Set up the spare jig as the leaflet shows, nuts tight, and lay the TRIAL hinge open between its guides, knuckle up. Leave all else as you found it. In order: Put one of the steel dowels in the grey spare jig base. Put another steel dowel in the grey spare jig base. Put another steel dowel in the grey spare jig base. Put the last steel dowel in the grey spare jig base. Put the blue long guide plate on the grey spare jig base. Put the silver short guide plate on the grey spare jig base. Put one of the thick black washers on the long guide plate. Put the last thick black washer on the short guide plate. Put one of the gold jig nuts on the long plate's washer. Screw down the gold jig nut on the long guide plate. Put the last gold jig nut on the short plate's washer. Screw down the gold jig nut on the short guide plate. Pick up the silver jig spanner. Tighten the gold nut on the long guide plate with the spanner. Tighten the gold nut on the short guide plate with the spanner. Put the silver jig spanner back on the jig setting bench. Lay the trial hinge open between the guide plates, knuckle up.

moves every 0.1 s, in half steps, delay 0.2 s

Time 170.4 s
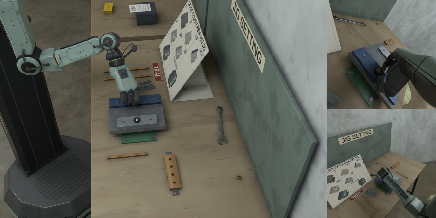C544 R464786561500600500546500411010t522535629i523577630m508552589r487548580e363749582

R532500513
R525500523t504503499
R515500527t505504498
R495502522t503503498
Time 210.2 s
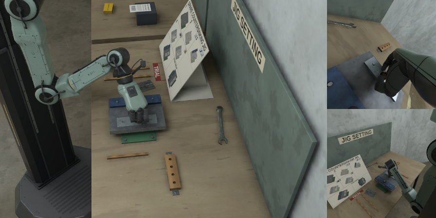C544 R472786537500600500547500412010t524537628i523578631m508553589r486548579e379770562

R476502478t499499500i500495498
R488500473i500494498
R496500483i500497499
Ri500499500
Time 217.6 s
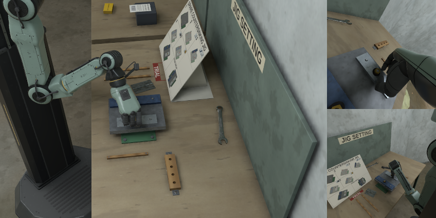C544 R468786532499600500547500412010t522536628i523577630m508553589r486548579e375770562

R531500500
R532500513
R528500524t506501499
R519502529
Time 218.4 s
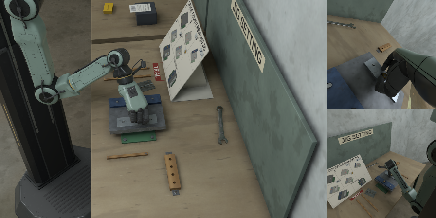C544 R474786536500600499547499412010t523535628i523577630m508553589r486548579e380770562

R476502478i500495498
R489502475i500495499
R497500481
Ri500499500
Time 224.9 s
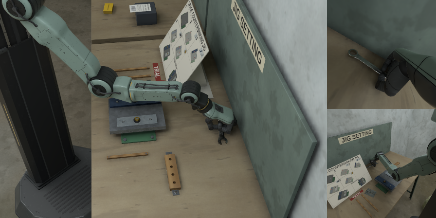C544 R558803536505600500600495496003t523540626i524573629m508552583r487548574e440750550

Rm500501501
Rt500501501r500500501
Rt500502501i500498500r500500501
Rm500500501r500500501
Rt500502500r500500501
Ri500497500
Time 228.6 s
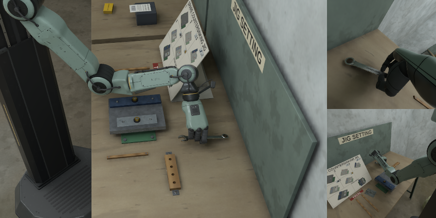C544 R532794515501600495512495401003t522541629i525571630m508554577r486552569e438752556

R442494452500530500500
R439494449501532502500
R439496449500532503500
R439494449498532501500
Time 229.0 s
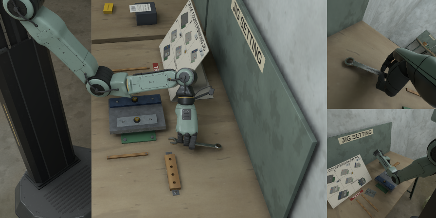C544 R521793506500600495490496401003t522541629i525571630m508554577r486552569e435754552

R442496452498530501500
R459508467500522503500
R477518482501512502500t503511495m500500499r500500499
R491514495500506500500
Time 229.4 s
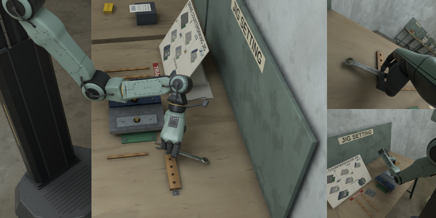C544 R509792496499600495469495405003t522541629i525571630m508554577r486552569e433755549

R497504500498502501500
R500500500
hold
hold
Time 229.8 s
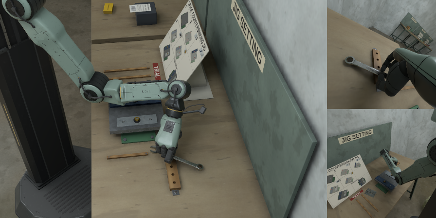C544 R506795494498600495463495407003t522541629i525571630m508554576r486552568e432755548

R497504500500508500500
R494508500500518500500
R493510501500518500500
R496510501500514500500
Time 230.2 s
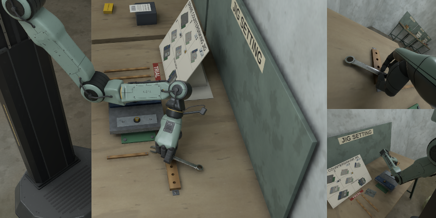C544 R505796494498600495459495409003t522541629i525571630m508554576r486552568e433755548

R497510500500508500500
R499510498
R500508500
R500504500501500502500
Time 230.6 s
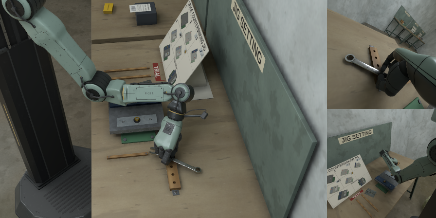C544 R504798494498600495451495413003t522541629i525571630m508554576r486552568e434754547

R500504500
hold
R500500500
hold
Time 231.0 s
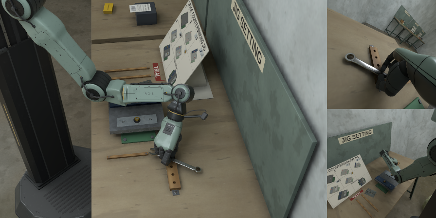C544 R504799494498600496451495413003t522541629i525571630m508554576r486552568e435754547

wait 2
R500500500
hold
Rt503511494
hold
Ri501492497
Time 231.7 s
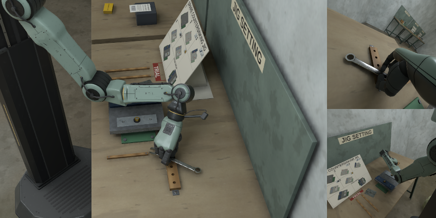C544 R504798494497600496451495413003t523541629i525571630m508554576r486552568e435753547

Rt501505498i500496499
Rt499500500i500499500
Rt499499500i500501500
hold
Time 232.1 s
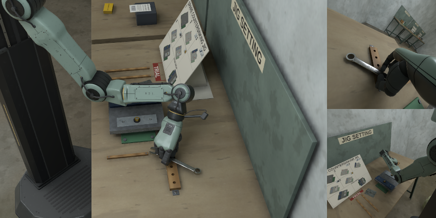C544 R505798494497600496451495413003t523541629i525571631m508554576r486552568e435753547

Rt500499500i500501500
Rt500498500i500502500
Rt500495500i499506500m500499505r500498505
Rm500498509r500497507
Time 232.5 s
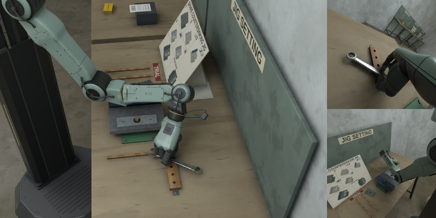C544 R504799494497600496451495413005t522539629i525572631m508554576r486552568e435753547

Rm500498509r500497508
Rm500500507r500499507
Rm499500505r500500505
hold
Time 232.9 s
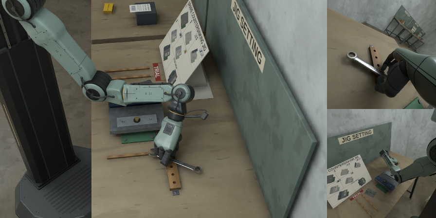C544 R504799494497600496451495413011t522535629i524578631m508552585r487548575e435753547

hold
R500488500m500500501r500500501
R503476500500496500500
R504476499500474500500
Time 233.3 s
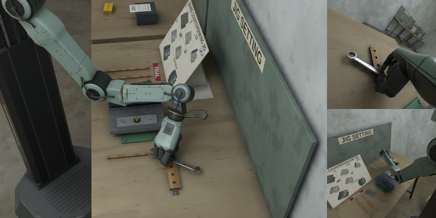C544 R504798494497600496451495413011t522535629i524578631m507552589r486549579e435753547

R506484498500450500500
R507488496499440498500
R509490495499438498500
R507494496499438498500
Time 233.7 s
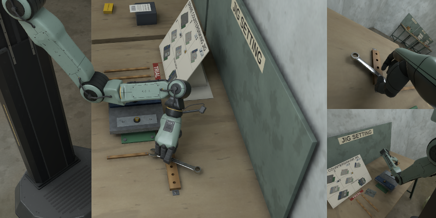C544 R506794494498600495476495403011t522535629i524578631m508552589r486549580e428758549

R507496496499438498500
R505496496499438498500
R506496498499438498500
R507498496500438497500
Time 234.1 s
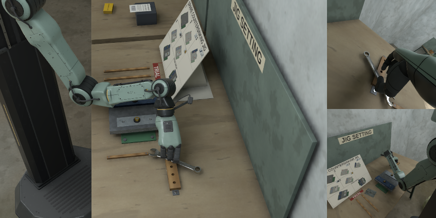C544 R508792493501600495517495402011t522535629i524578631m508552589r486549580e419762550

R509498495502438499500
R510498494502438499500
R510498494500438497500
R509498495500438497500
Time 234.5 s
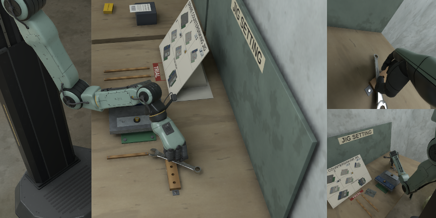C544 R509791492503600495561494421011t522535629i524578631m508552589r486549580e411765548

R509498495502438499500
R509498495502438499500
R509500495502438499500
R508500494502438499500
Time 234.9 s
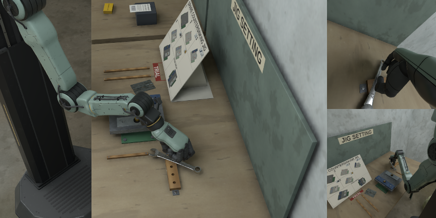C544 R512791491505600497591494458011t522535629i524578631m508552589r486549580e410764543

R506500495502436499500
R507500496503436500500
R509498495503438500500
R509498495503438500500
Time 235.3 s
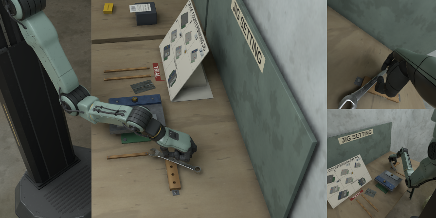C544 R514791490507600499600493506011t522535629i524578631m508552589r486549580e415760534

R509500495503438500500
R509498495503438500500
R509498495501438502500
R509498495500444500500
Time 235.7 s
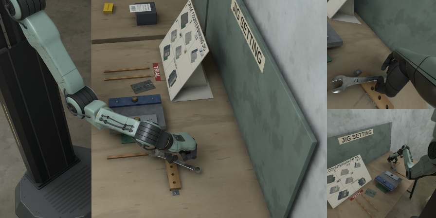C544 R516791489506600504582493556011t522535629i524578631m508552589r486549580e428748520

R509498498500450500500
R506498498500462500500
R503498500500482500500
R500498500
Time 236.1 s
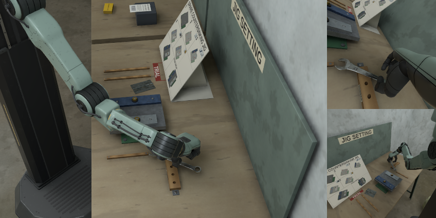C544 R518791488504600506553493585011t522535629i524578631m508552589r486549580e439735511

hold
hold
Ri499501502m500500501
Rt500494507i499509511m500502510
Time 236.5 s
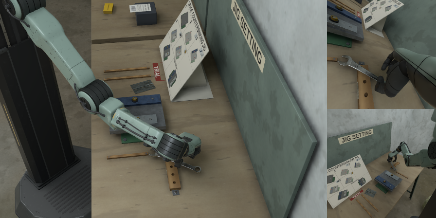C544 R518790488504600506549493587011t522535629i524578631m508552589r486549580e440734511

Rt500479518i501527519m499510534
Rt498462519i505539516m498541555
Rt500463511i507535506m501568548
Rt499473501i507519499m502562525
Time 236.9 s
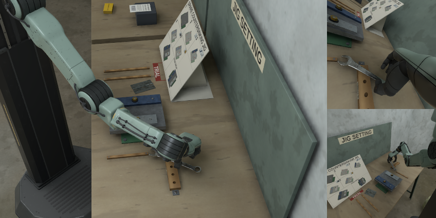C544 R518790488504600506549493587035t523522642i523597648m507555612r486549580e440734511

Rt498487498i504507498m502534505
Rm501513500
Rm500505500
hold
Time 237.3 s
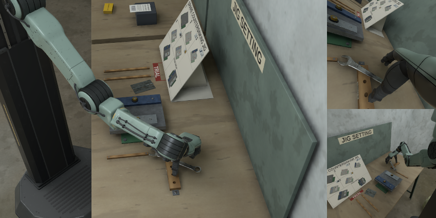C544 R518790488504600506549493587115t520488648i531624649m508622650r486549580e440734511

hold
Rt500503501i500493501m500497500
Rt500506501i500490501m500493500
Rt500509501i500488501m500490500
Rt500511501i500489500m500489500
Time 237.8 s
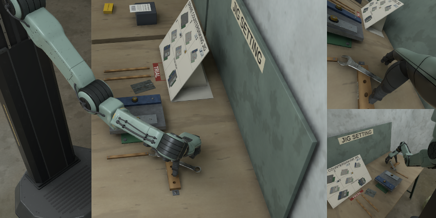C544 R518790488504600506549493587115t519488648i531621650m508624650r486549580e440734511

Rt500511500i500489500m500489500
Rt500511500i500489500m500489500
Rt500510500i500490500m500489500
Rt500510500i500489500m500489500
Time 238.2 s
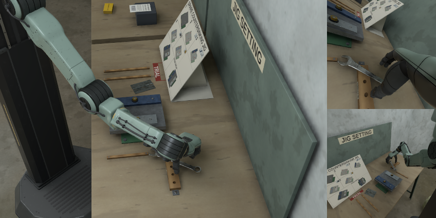C544 R518790488504600506549493587087t519502649i531606650m508611650r486549580e440734511

Rt500510500i500489500m500489500
Rt500509500i500489500m500489500
Rt500509500i500489500m500489500
Rt500510500i500493500m500489500
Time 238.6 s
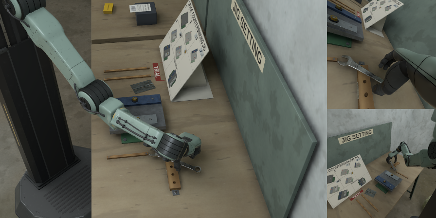C544 R518790488504600506549493587062t519514649i531593650m508597650r486549580e440734511

Rt500510500i500495500m500489500
Rt500510500i500496500m500494500
Rt500501500i500498500m500498500
Rt501509498i499493499m500495498r500500498
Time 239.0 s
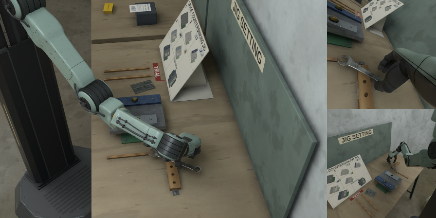C544 R518790488504600506549493587037t519527649i531583650m508582650r486549580e440734511

Rt500502500i500499500m500499500r500499500
Rt500504499i500498499m500498499r500499500
Rt501510498i500496499m500496499r500500498
Rt500501500i500501500m500501500r500501500
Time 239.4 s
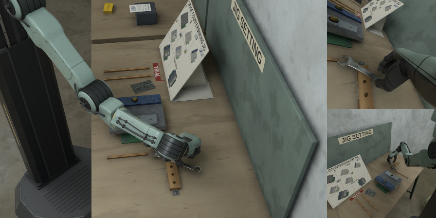C544 R518790488504600506549493587029t520531648i531579650m508580649r486548579e440734511

Rt500498501
Rr500500502
hold
R500506500501496502500t500501500i500501500
